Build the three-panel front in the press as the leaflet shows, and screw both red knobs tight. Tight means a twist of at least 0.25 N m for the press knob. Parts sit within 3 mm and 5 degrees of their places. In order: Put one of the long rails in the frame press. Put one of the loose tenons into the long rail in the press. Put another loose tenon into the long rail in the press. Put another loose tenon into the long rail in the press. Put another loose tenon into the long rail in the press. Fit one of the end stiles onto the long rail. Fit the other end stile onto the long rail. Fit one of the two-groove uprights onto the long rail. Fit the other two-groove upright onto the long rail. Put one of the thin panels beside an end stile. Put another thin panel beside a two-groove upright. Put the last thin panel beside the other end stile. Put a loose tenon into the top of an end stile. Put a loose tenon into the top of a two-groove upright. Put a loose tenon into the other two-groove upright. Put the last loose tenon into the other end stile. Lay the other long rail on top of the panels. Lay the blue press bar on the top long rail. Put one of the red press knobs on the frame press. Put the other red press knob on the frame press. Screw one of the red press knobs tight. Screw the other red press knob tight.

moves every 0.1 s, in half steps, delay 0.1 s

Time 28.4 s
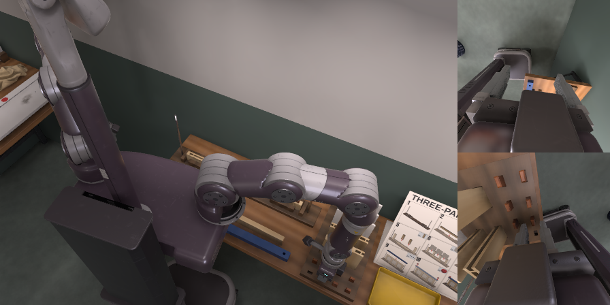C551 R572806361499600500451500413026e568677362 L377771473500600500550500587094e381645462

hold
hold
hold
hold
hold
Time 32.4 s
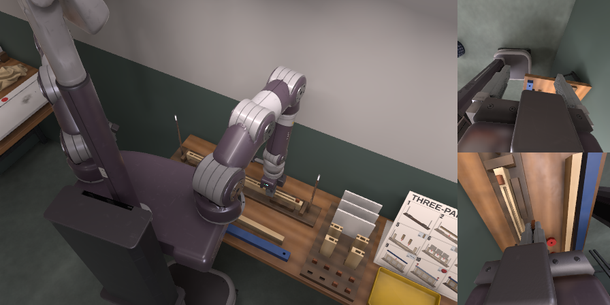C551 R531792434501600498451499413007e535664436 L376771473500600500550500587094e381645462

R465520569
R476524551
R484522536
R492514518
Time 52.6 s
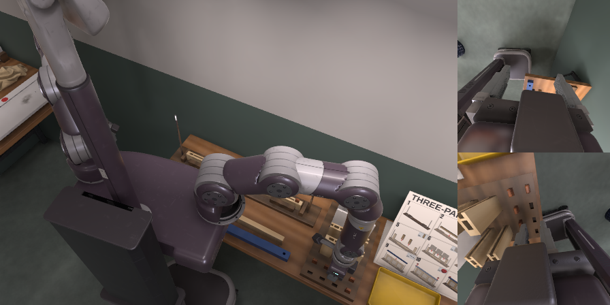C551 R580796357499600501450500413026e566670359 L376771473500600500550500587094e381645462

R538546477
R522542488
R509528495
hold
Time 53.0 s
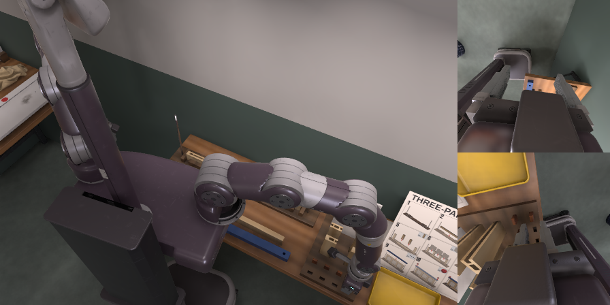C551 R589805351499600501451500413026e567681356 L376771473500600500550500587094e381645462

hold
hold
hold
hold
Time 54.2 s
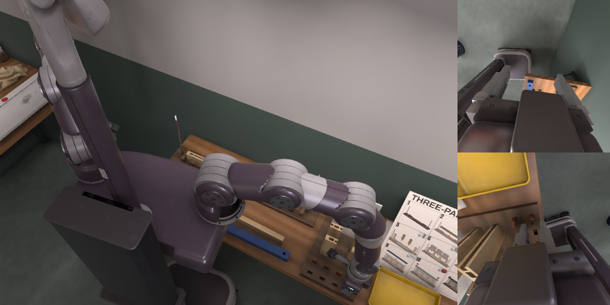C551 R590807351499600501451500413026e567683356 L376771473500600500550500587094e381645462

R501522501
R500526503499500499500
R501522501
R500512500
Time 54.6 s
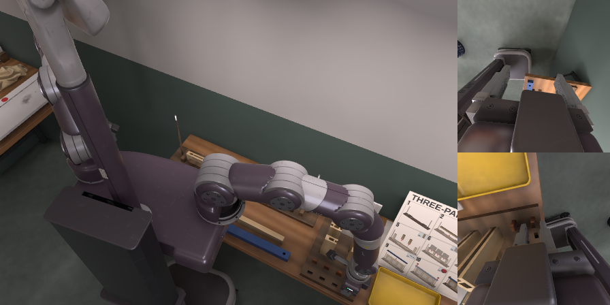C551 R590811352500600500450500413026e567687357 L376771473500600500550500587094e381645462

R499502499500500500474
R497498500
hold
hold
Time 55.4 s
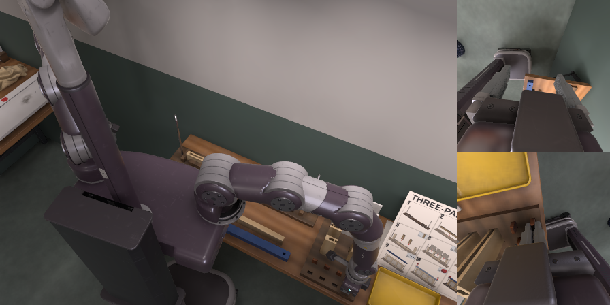C551 R590811352500600500450500413007e567687357 L376771473500600500550500587094e381645462

R490416507500494500500
R476420524500484500500
R461436546500472503500
R440462570500454503500
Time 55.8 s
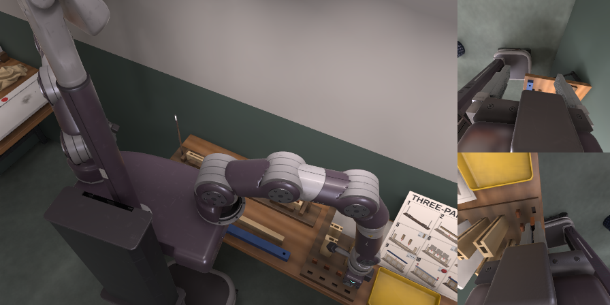C551 R588796354501600500455500411007e566671358 L376771473500600500550500587094e381645462

R426482588501442501500
R417494596501438501500
R414496599500436503500
R415496597499434501500
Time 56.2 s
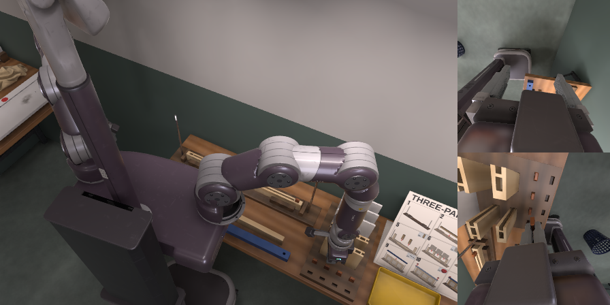C551 R574790371501600500492500400007e565663371 L376771473500600500550500587094e381645462

R415496597500434500500
R415494597501434501500
R413496597501434501500
R411498596501434501500e458504621 Le501500499
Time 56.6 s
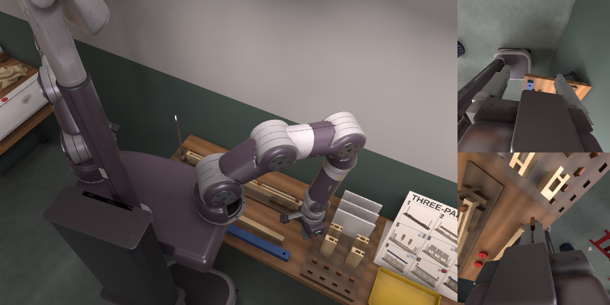C551 R557789391501600499538498408007e561661393 L376771473500600500550500587094e381645462

R410498594503436503500e442506624
R406500593503436503500e424506622
R403502590503436503500e407504615
R402502588501436501500e392504607
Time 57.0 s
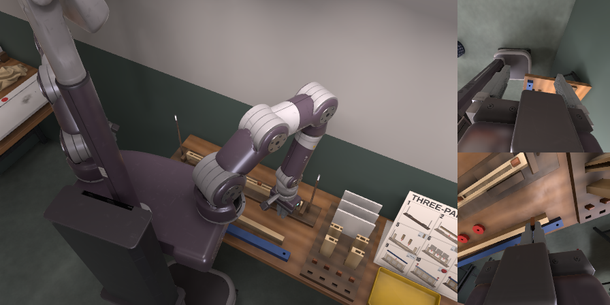C551 R539789411501600499576498435007e548662419 L376771473500600500550500587094e381645461

R402502585501436501500e384504593
R402504585503436503500e380502578
R402504585503438503500e379502563
R402504582503438503500e378500550
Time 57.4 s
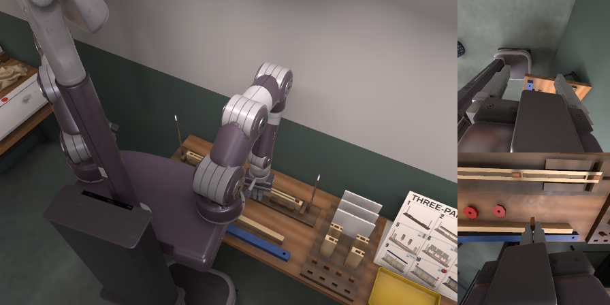C551 R519789429501600499597498476007e523663440 L376771473500600500550500587094e381645461

R403504584501438501500e386500538
R402504582500436503500
R403502584500436503500
R403502584500436503500
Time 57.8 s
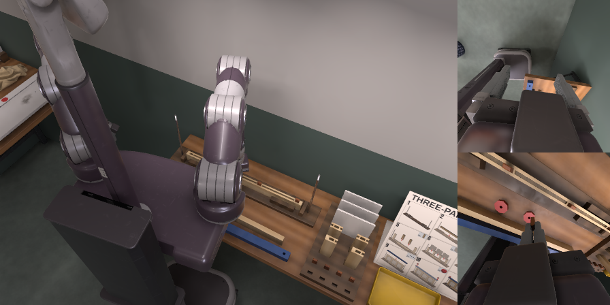C551 R498791447501600499598499520007e498663448 L376771473500600500550500587094e381645461

R405502583501438501500
R408502583501438501500
R406502581500438500500
R409504579501444501500
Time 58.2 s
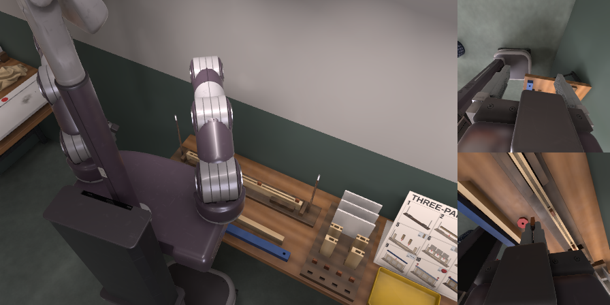C551 R478791464501600499579500562007e480665450 L376771473500600500550500587094e381645461

R417508575501450501500
R436516566501464501500
R454522557501480501500
R472524544
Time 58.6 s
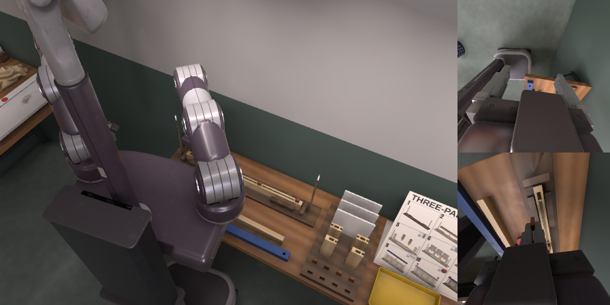C551 R462794480501600499553500585007e470673450 L376771473500600500550500587094e381645461

R483520532
R492512518
hold
hold
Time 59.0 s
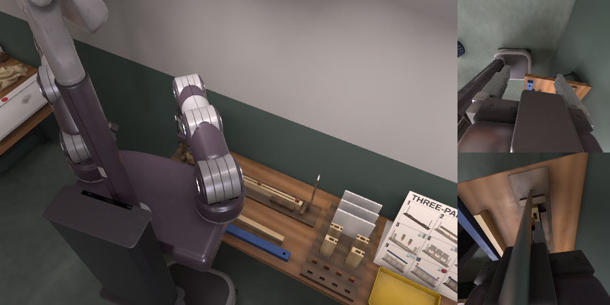C551 R457798488501600499550501587007e468682451 L376771473500600500550500587094e381645461

hold
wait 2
R503498497
hold
hold
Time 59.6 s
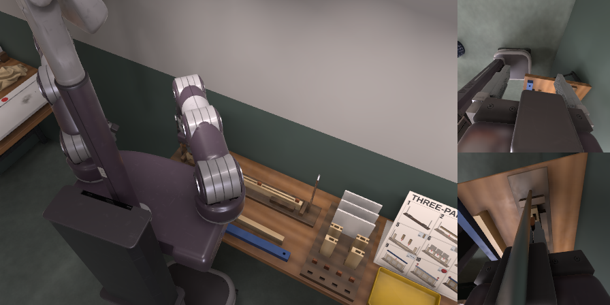C551 R457798488500600499550500587007e468682451 L376771473500600500550500587094e381645461

R502498496
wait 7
R500500503501498501500
R500504506
R500506506
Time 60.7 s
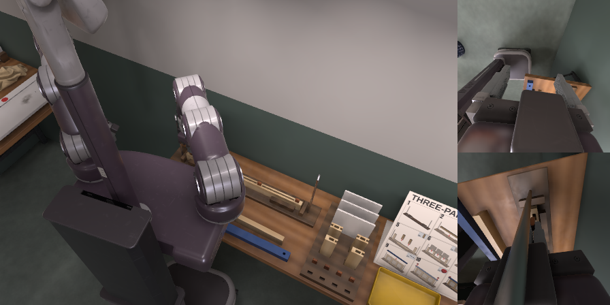C551 R457799488500600500549500587007e468682451 L376771473500600500550500587094e381645461

R500508503503500500500
R501508499
R500510497
R500510497
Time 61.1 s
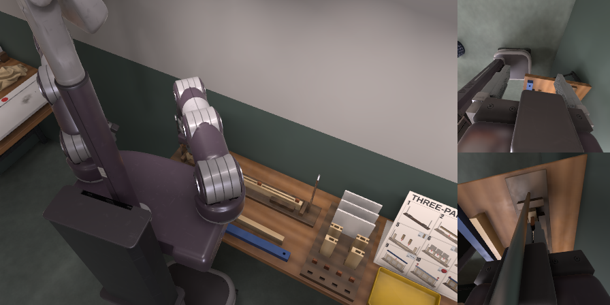C551 R457801489500600501549499587007e468684451 L376771473500600500550500587094e381645461

R500510497
R501510499
R501510499
R501508499
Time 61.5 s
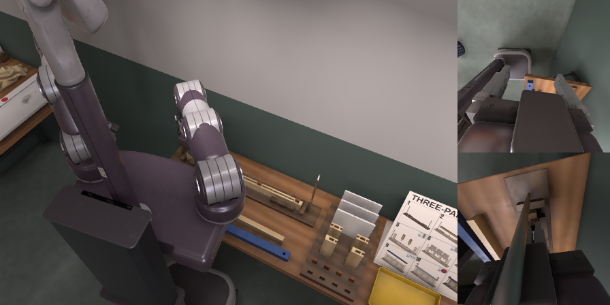C551 R457804489500600501549500587007e468687451 L376771473500600500550500587094e381645461

R500508497
R500506497
hold
hold
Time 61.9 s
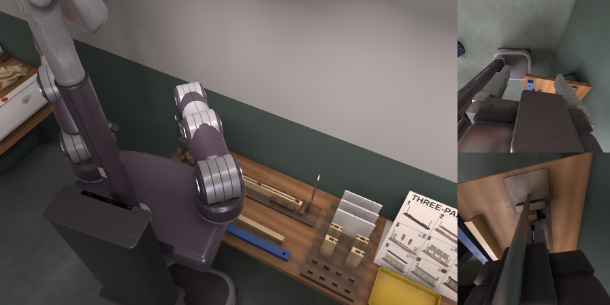C551 R457805489500600501549499587007e468689451 L376771473500600500550500587094e381645461

hold
R501500499500500500514
hold
hold
hold
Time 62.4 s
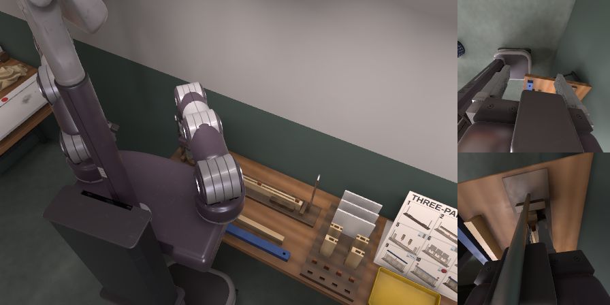C551 R457805489500600501549500587021e468689451 L376771473500600500550500587094e381645461

R500494497
R500478497
R502460493
R508442476
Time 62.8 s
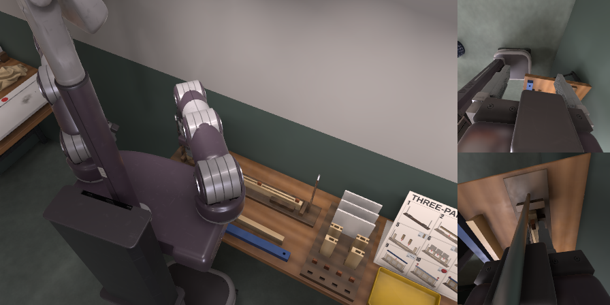C551 R457802489500600501549499587021e468687451 L376771473500600500550500587094e381645461

R517430456
R525422435
R537422418497500500517
R560436414
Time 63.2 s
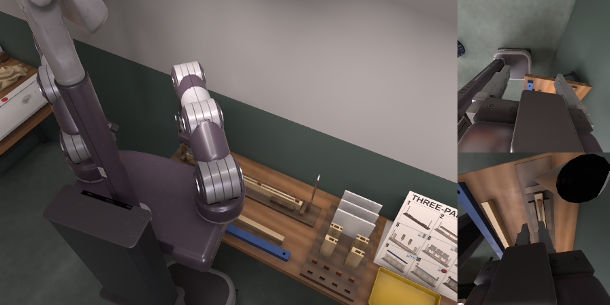C551 R461788479500600502549499587021e469669449 L376771473500600500550500587094e381645461

R582456418
R599474422
R606484426
R607488428
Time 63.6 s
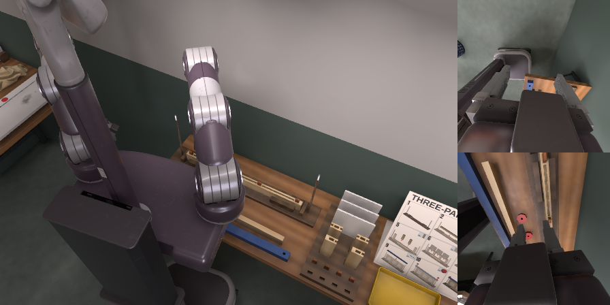C551 R478779463499600501549499587038e479654446 L376771473500600500550500587094e381645461

R607488428
R606488426
R607488425
R610488428
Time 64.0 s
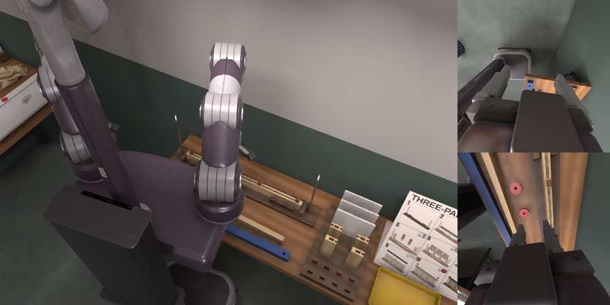C551 R500776448499600501549500587038e497649443 L376771473500600500550500587094e381645461

R610488431
R609488429
R609488427
R609486427
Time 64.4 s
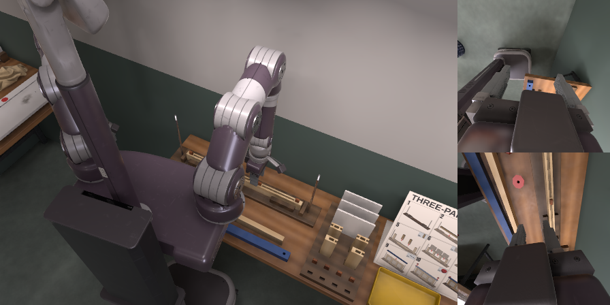C551 R522774434498600501549500587038e520646434 L376771473500600500550500587094e381645461

R609486429
R607486428
R607486428
R607488425
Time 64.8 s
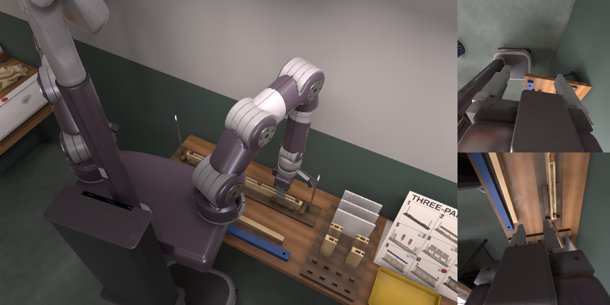C551 R544772419499600501549500587038e540644417 L376771473500600500550500587094e381645461

R606492421
R602498416
R596504409
R587512408
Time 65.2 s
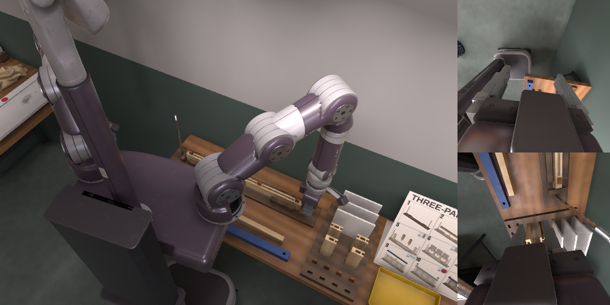C551 R564772402500600500549500587038e555644401 L376771473500600500550500587094e381645461

R580520412
R559534431
R539546451
R524546473
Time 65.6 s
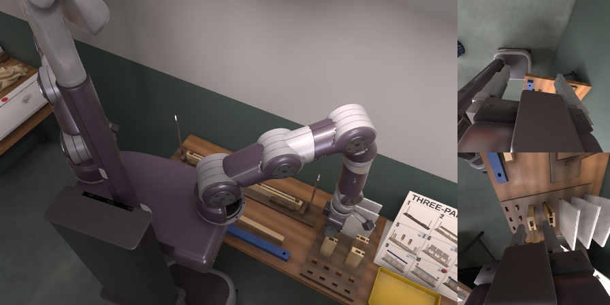C551 R578778386498600501549500587038e563650385 L376771473500600500550500587094e381645461

R514538485
R505522493
R500506497
hold
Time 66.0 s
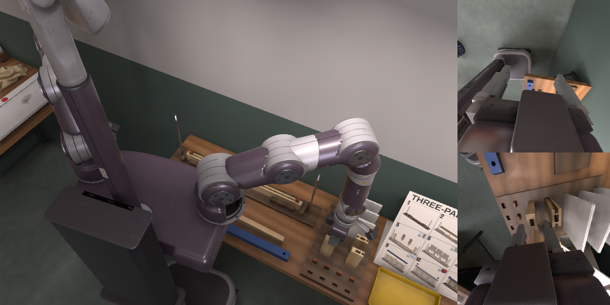C551 R581785384499600500549500587038e567658382 L376771473500600500550500587094e381645461

hold
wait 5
R497498500
hold
hold
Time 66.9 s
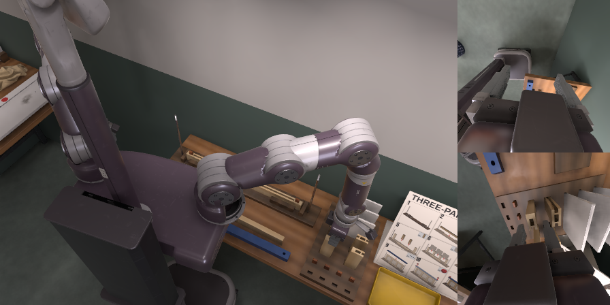C551 R581785384499600500549500587038e566658382 L376771473500600500550500587094e381645461

hold
R496514496500500497500
R495530494
R496536496
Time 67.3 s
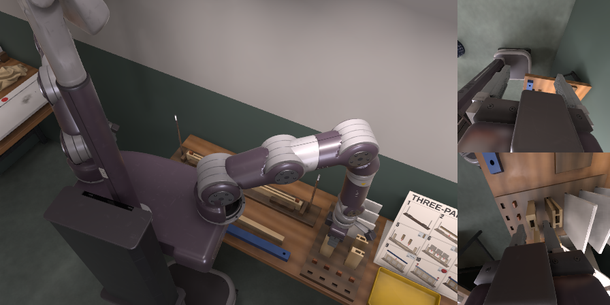C551 R581787383500600500549500587038e567659382 L376771473500600500550500587094e381645461

R499532499
R499518499
R499506499499500499462
hold
